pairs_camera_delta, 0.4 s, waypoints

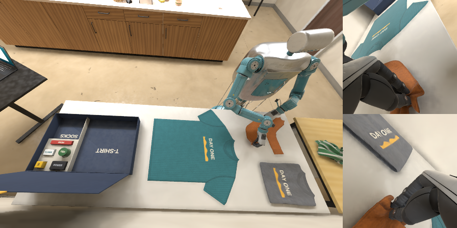R 681 240 1064, -6 49 87, -9 86 -49, 0, tips 15 37 125, 21 50 126, 4 50 126. L 823 48 1183, -6 49 87, 89 -37 27, 0, tips 15 -36 126, 21 -51 126, 5 -50 126. Base. Camera 1049, 6 -49 -87

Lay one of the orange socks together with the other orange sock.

R: position x=+90 y=-29 z=-64 rotation rx=+0.1 ry=-1.3 rz=-2.5 thumb thumb_x=+4 thumb_y=+31 thumb_z=-13 index index_x=-2 index_y=-19 index_z=-9 middle middle_x=+0 middle_y=-9 middle_z=-5 | L: position x=+78 y=-35 z=-62 rotation rx=+0.0 ry=-1.3 rz=-2.3 thumb thumb_x=+3 thumb_y=-31 thumb_z=-14 index index_x=-2 index_y=+20 index_z=-10 middle middle_x=+0 middle_y=+10 middle_z=-5 | base forward=+0 left=+0 turn_left=+0.0
